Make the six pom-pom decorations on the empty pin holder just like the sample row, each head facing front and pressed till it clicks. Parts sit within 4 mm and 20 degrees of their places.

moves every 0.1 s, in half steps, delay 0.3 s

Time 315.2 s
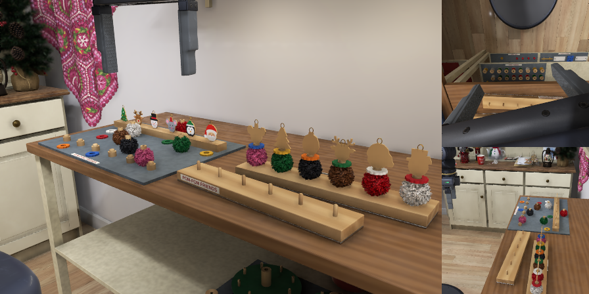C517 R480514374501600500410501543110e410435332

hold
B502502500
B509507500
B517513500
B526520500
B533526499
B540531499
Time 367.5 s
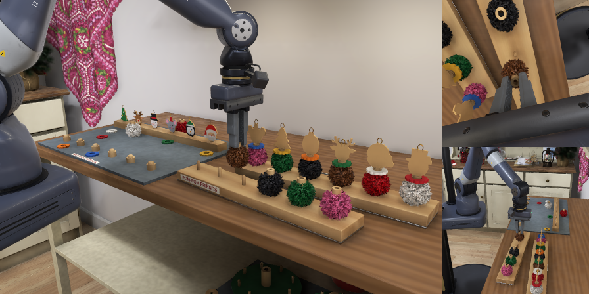C517 R512561447500600500429500429014e447450432

R508510486
R504514491
R501518497
R498520501
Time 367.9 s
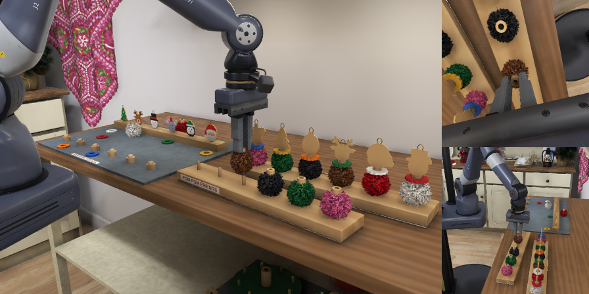C517 R514563443500600500429500429014e449451431

R498520501
R497520499
R497518499
hold
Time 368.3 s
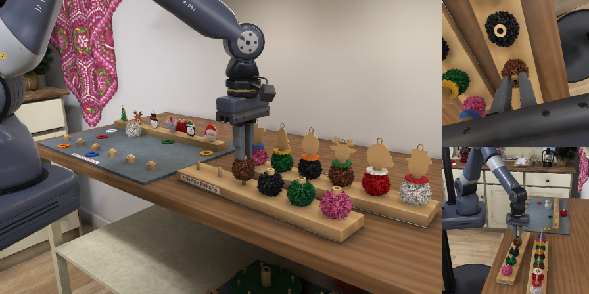C517 R514567443500600500429500429014e452453431

hold
hold
R500500500500502500516
hold
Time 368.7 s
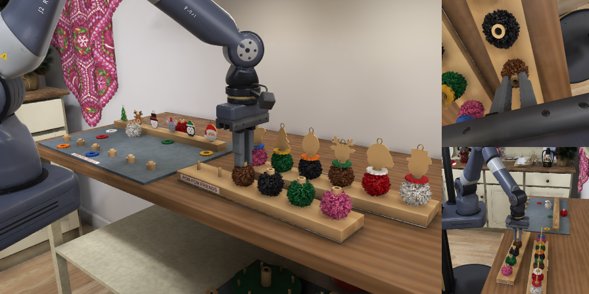C517 R514570443500600500429500429014e453454431

hold
hold
hold
hold
hold
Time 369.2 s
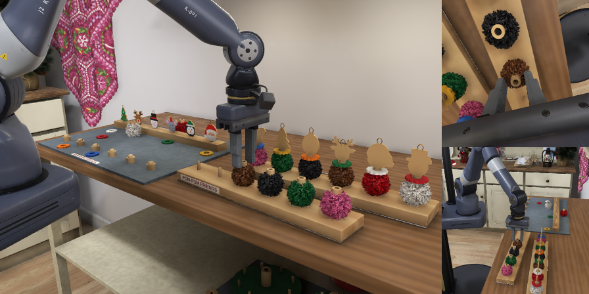C517 R514570443500600500429500430030e453454431

hold
R498482501
R496464505
R491458523
R483466544
R475478568
R468488587
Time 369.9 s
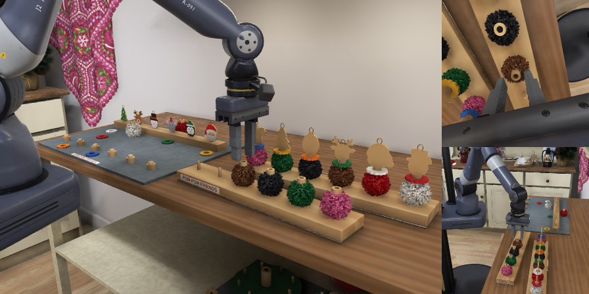C517 R514565444500600500429500430030e451453431

R466494595
R464496596
R465496598
R465496598
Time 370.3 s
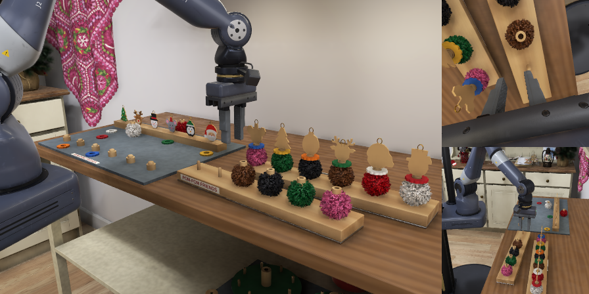C517 R508561460500600500429500430030e446450437

R464496596
R464496596
R464498596
R465498598
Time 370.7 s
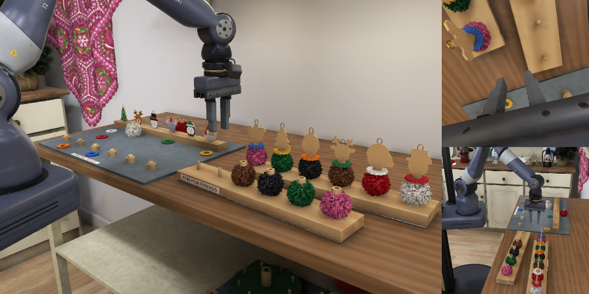C517 R500560481500600500429500430030e443450446

R464496596
R465496598500498500500
R466498595
R466496595
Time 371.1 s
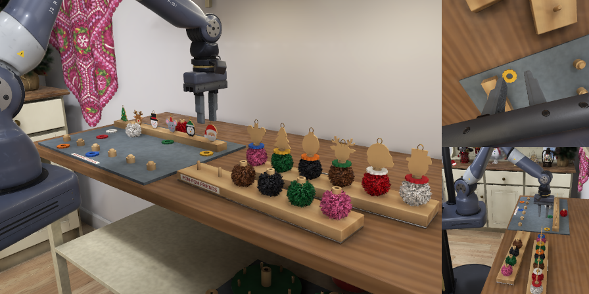C517 R492560503500600500429500430030e440453456

R464496596
R464498596
R465496598
R466496595
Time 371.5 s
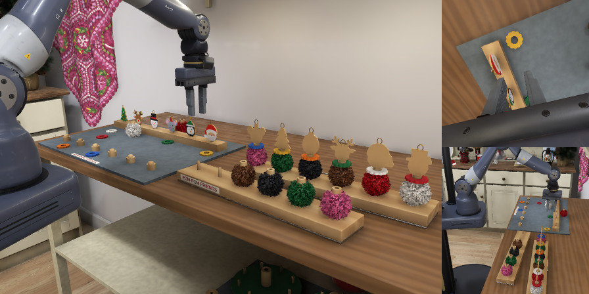C517 R484559524500600500429500429030e438458467

R468498587
R471500580
R476502570
R478506559
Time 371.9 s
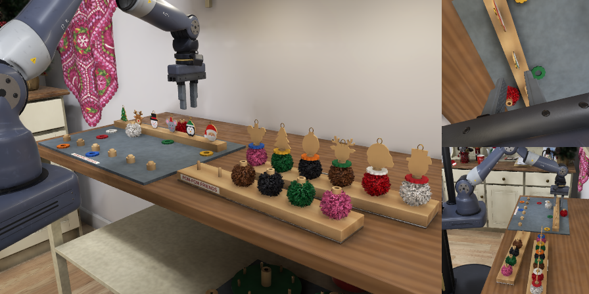C517 R476559545500600500429500429030e436466478

R482510547
R486514537
R490512525
R494508516
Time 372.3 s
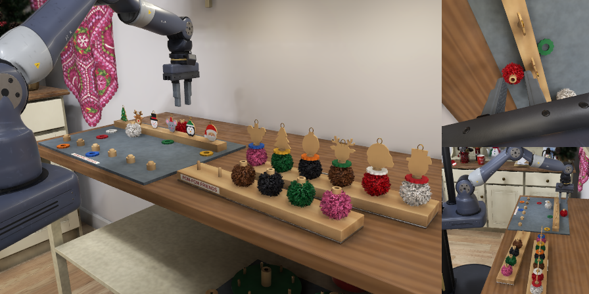C517 R471560560500600500429500429030e434475488

R497502507
R498500501
hold
hold
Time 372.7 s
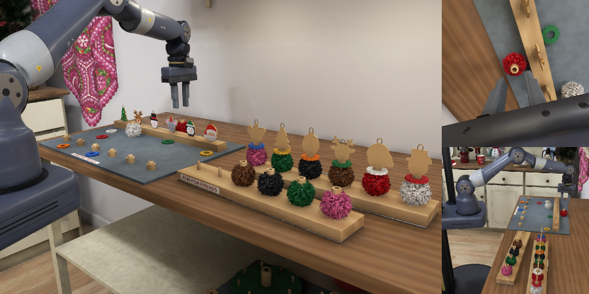C517 R469562566500600500429500429030e433481492

hold
hold
R502498496
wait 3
R501514497
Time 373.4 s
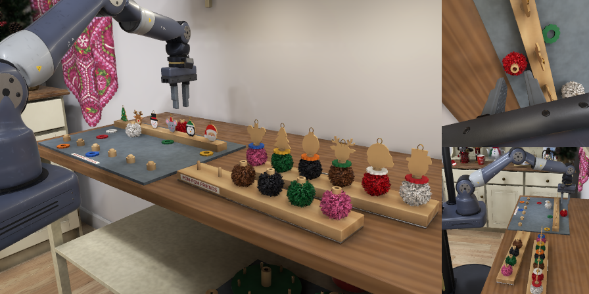C517 R469562566500600500429500429030e433481492

R501530497
R501542497
R502542499
R501534497
R501524497
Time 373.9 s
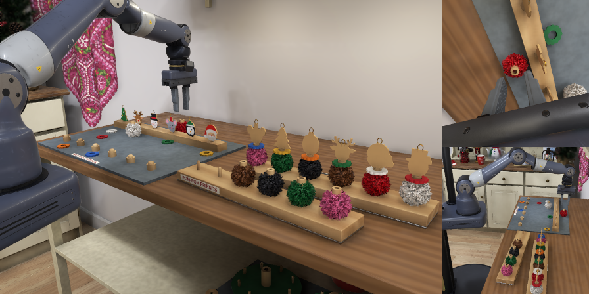C517 R469566566500600500429500429030e434483493

R501510497
hold
R499498498
hold
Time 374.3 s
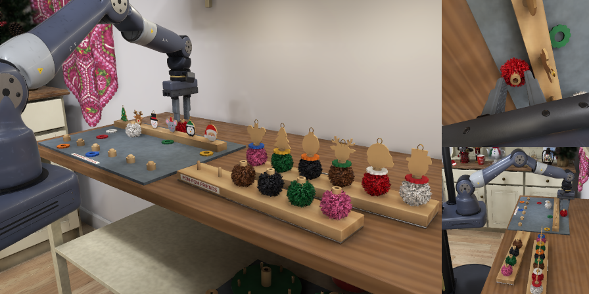C517 R469573566500600500429500429030e435486494

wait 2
R501498497500500500497
R501498497500500500496
hold
R500498500500500500497
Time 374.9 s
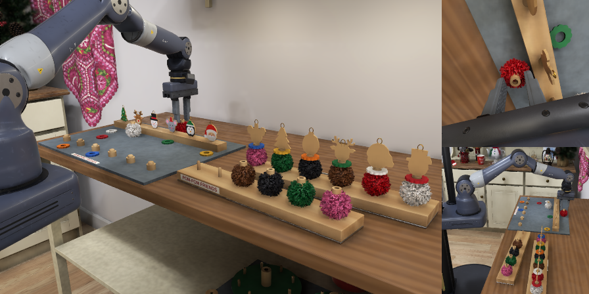C517 R469574566500600500429500429030e435486494

hold
R499500498500500500497
hold
R501498497500500500497
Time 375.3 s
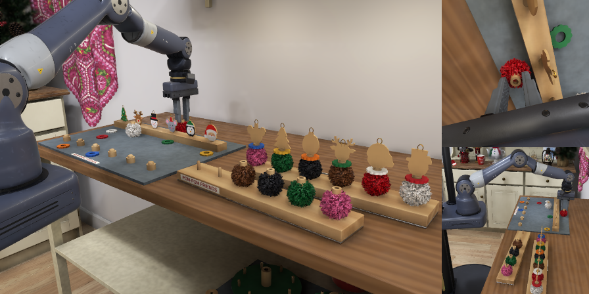C517 R469574566500600500429500429023e435486495

hold
R501498497500500500497
hold
R499498498500500500497
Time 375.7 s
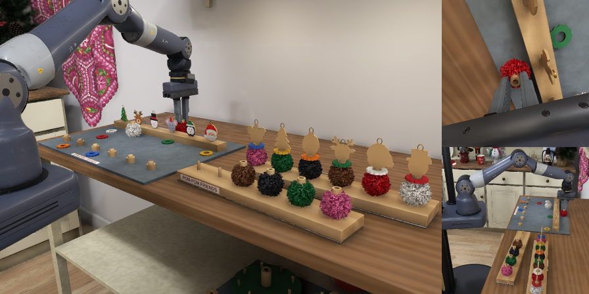C517 R469574566500600500429500429017e435486495

hold
hold
R501500497500500500496
R501498497500500500509
hold
R499498498
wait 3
R501480497
R501458497
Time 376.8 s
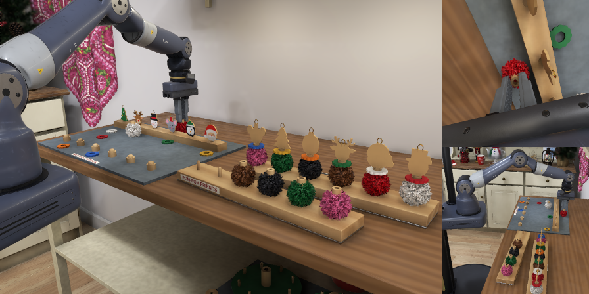C517 R469574566500600500429500429014e435486495

R500434500
R500422500
R499420498
R501426494
R504440483
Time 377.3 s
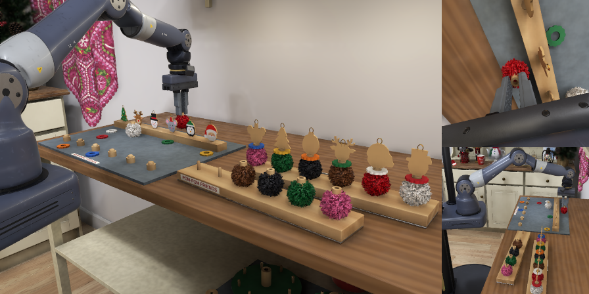C517 R469566566500600500429500429013e434483493

R509456466
R517474437
R523490414
R527498400
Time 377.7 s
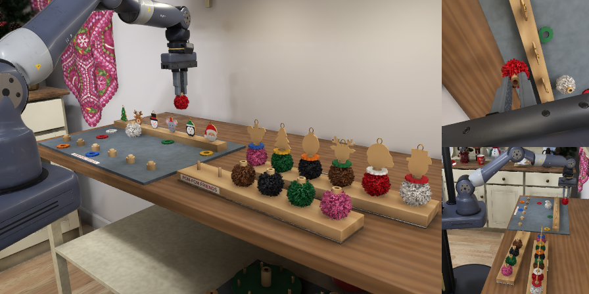C517 R470550564500600500429500429013e433477490

R526502396
R527504393
R528506395
R528506392
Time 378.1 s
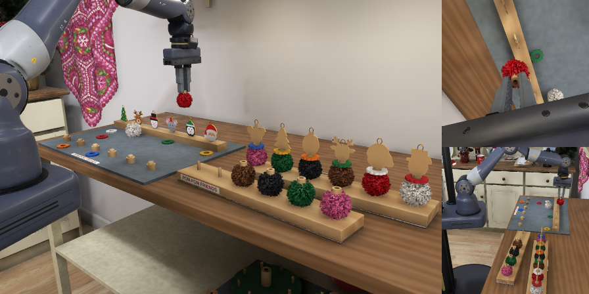C517 R474547548500600500429500429013e433464479

R527506393
R525508394500502500500
R527512393
R528512395500500500500
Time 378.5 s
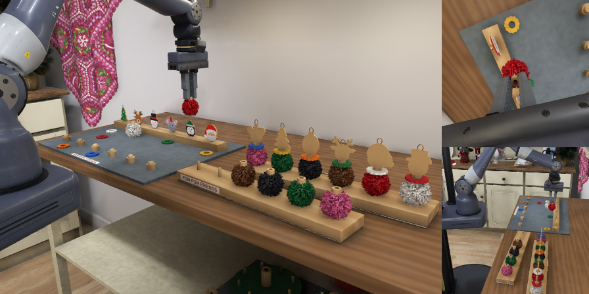C517 R481549525500600500429500429013e433454465

R527514397
R526514396
R527514397
R525514401
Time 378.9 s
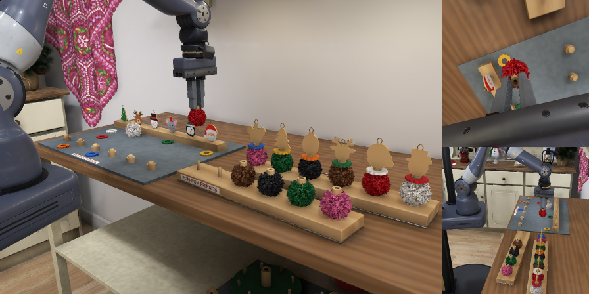C517 R487552502500600501429500430013e434449454

R523514409
R520514423
R516516435
R513516446
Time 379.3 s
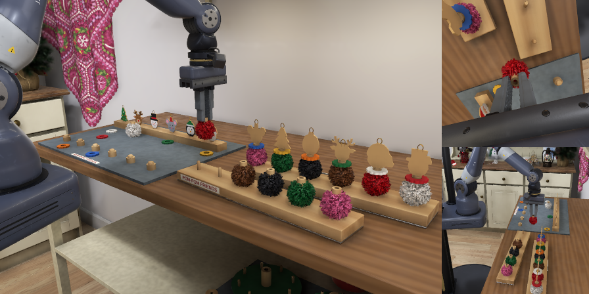C517 R493555480500600500429500430013e436446444

R510514456
R508512469500500500500
R505508478
R502504489
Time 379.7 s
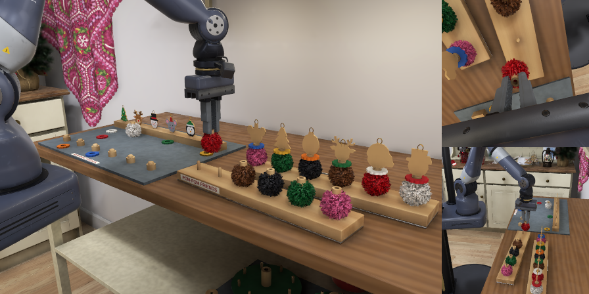C517 R497559466500600500429500430013e438446439

hold
hold
hold
hold
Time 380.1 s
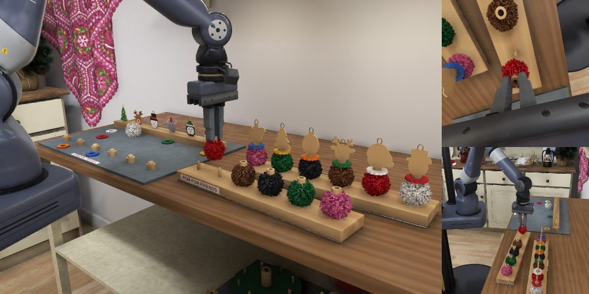C517 R499561460500600500429500430013e440447437

hold
R498500501
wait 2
R497498499
hold
R499500498
R504502491
R508504483
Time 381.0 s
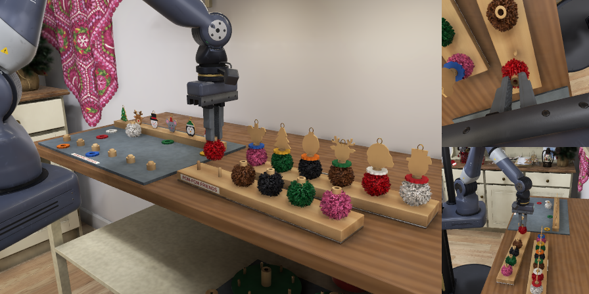C517 R499561461500600500429500430013e440447437

R510506479
R510510479
R506514484
R504518491
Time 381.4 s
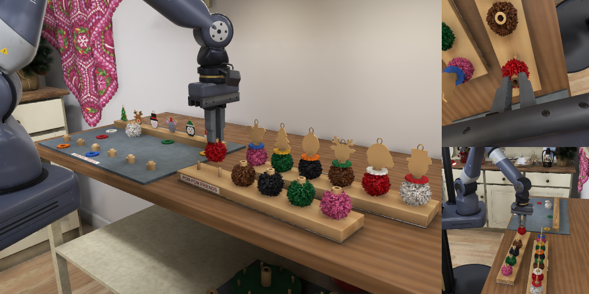C517 R500562458500600500429500430013e441447437

R501522494
R499524498
R499532498
R500532500
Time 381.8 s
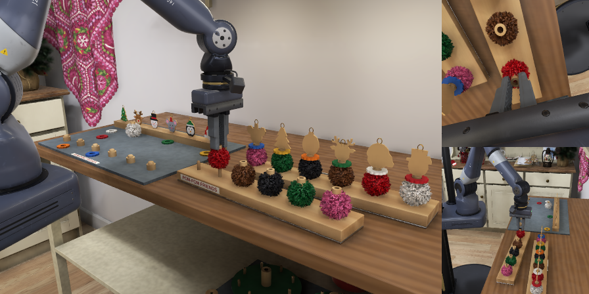C517 R501565456500600500429500430014e443448436

R500530500
hold
hold
hold
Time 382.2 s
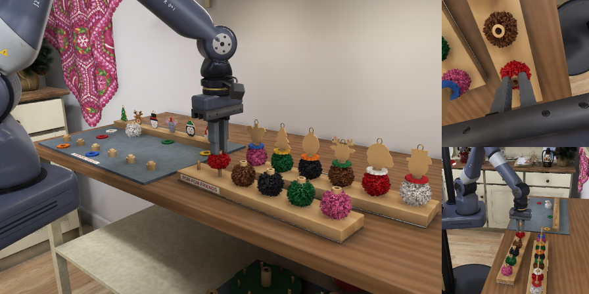C517 R501568455500600500429500430014e445449437

R498498501500500500516
hold
hold
hold
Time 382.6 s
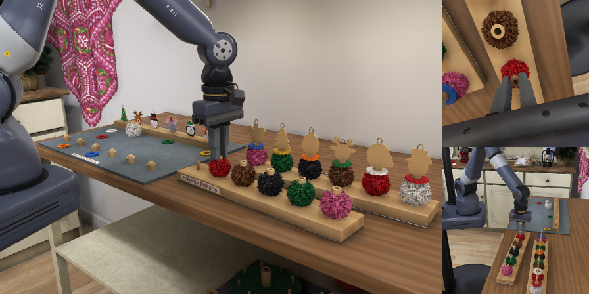C517 R501570455500600500429500430014e447451437

hold
hold
hold
hold
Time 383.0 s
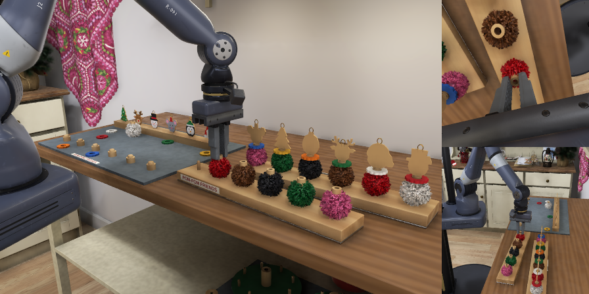C517 R501570456500600500429500430014e447450437

R499498498
hold
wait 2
R500482500
R498464504
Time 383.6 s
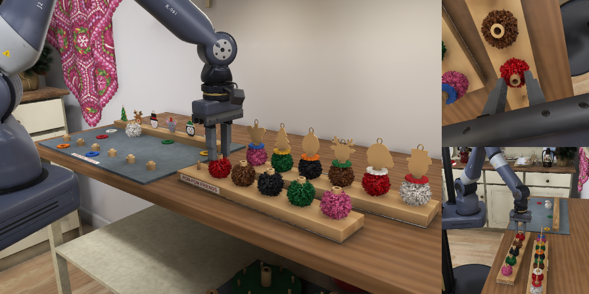C517 R501570455500600500429500430030e446450437

R487460520
R473464539
R459476562
R450486577
R445494585
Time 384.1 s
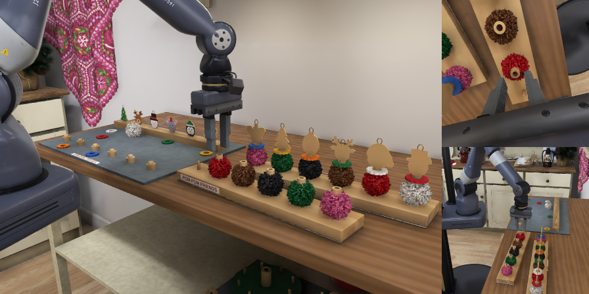C517 R500564457500600500429500430030e443448437

R442496587
R442496587
R442496587
R444496588
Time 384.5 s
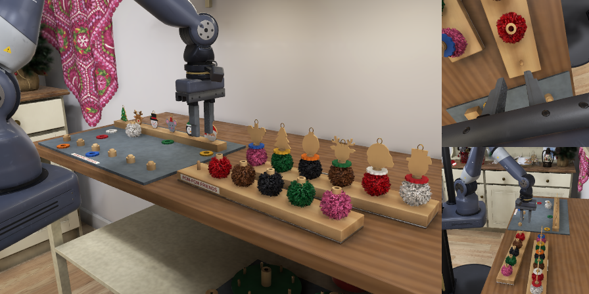C517 R490561473500600500429500430030e436446442

R443498589
R443498586
R442496587
R443496586
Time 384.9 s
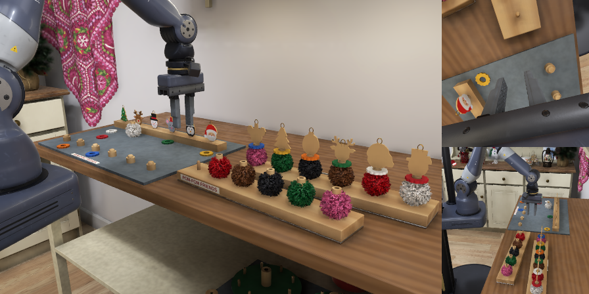C517 R477560492500600500429500430030e430446450

R443496589
R443498586
R443498589
R444496588
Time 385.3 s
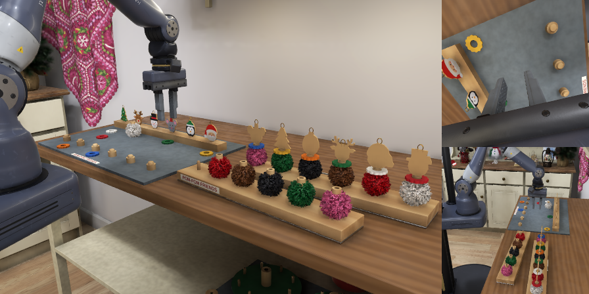C517 R464559511500600500429500430030e426448459

R443496586500500500500
R443496586
R444496583
R448498578
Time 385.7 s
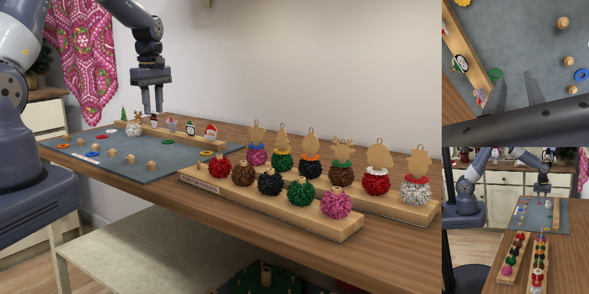C517 R452559531500600500429500430030e422452469

R454502572
R460506564
R465508553
R472510542
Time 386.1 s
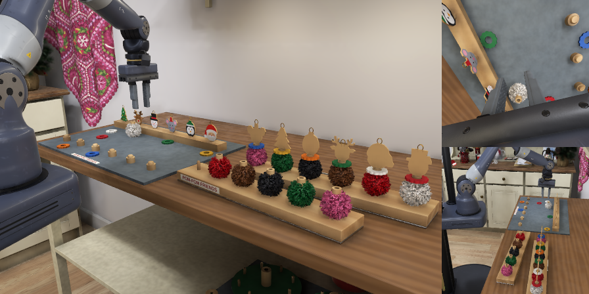C517 R439558549500600499429500430030e417458480

R477510534
R483508522
R488506515
R494504506
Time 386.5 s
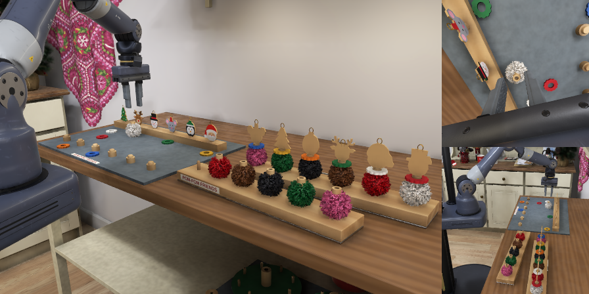C517 R431560562500600500429500430030e414465488

hold
hold
hold
hold
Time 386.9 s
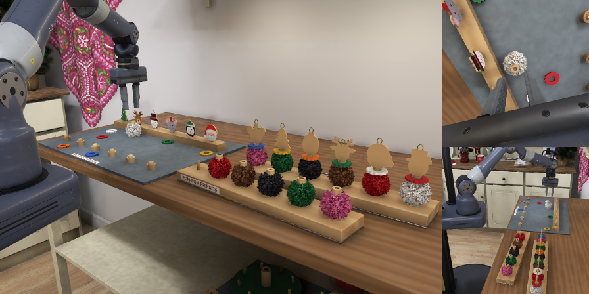C517 R428562566500600500429500430030e413468491

R502498496
R504496495
hold
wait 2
R501514497
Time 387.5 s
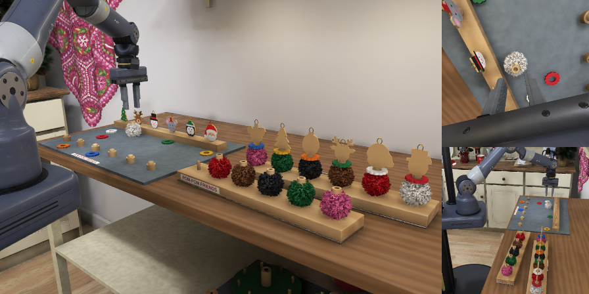C517 R429562565500600500429500430030e413468490

R501532497
R500542496
R498544497
R499536498
R501526497
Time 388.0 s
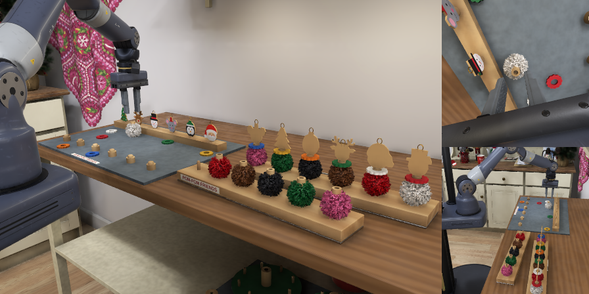C517 R429566565500600500429500430030e413469491

R501512497
R501502497
hold
hold
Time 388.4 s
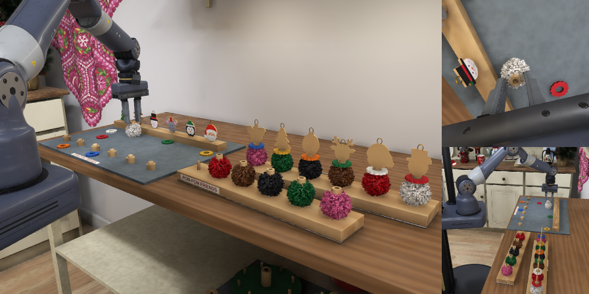C517 R429574565500600500429500430030e414473494

R501498497500500500497
R501498497500500500496
hold
R501498497500500500497
hold
R501498497500500500497
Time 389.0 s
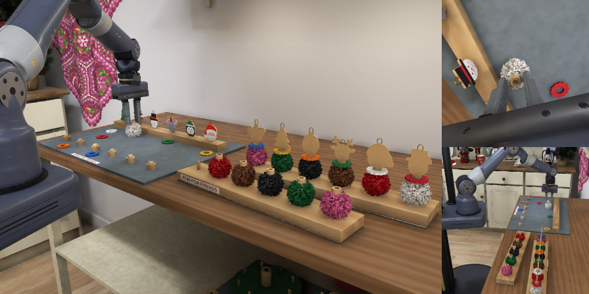C517 R429574565500600500429500430026e414473494

hold
R499498498500500500497
hold
R501498497502500499497
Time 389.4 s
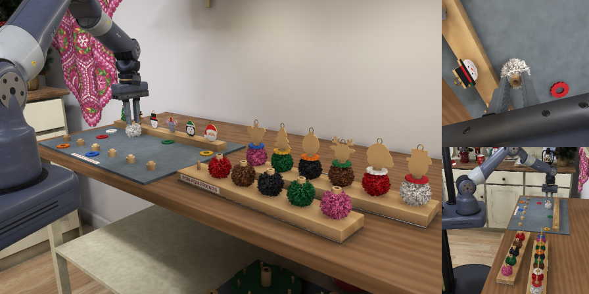C517 R429574565500600500429500430020e414473494

hold
hold
hold
hold
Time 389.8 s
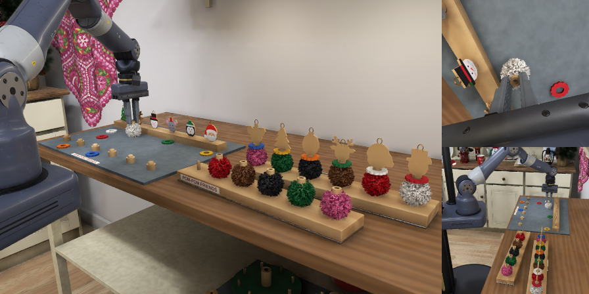C517 R429574565500600500429500430016e414473494

R499478498
R501458497
R506446491
R513450480
R526458455
